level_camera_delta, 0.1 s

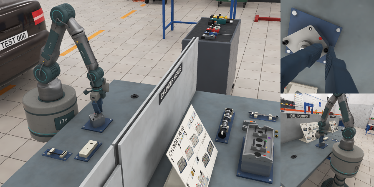R -292 1003 1707, -1 100 3, 31 -2 95, 13. Base. Camera 1076, -2 46 89, 100 4 0

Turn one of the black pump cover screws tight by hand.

R503499492496500498500 B500500500
